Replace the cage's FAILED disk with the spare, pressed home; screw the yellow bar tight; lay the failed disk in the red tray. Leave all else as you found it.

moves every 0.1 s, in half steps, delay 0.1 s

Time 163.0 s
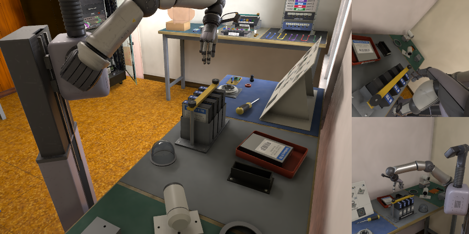C531 R529572479501600500462500408070t512498604i520580605m505581605r492534555e476522460

hold
R496496500
hold
hold
hold
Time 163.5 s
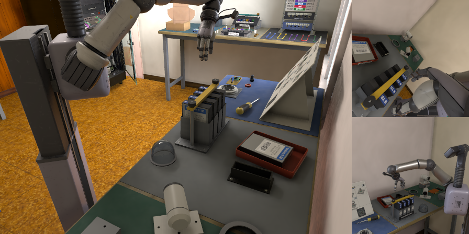C531 R527570478500600500462500408070t513498605i520581605m506581605r492534556e474519459

hold
hold
hold
hold
hold
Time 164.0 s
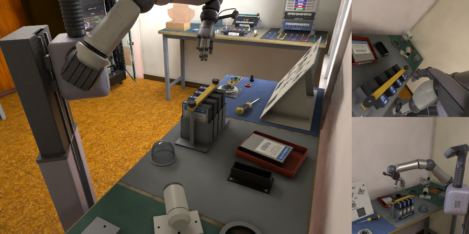C531 R527570478500600500462500408070t513498605i520581605m506581605r492534556e474519459

done
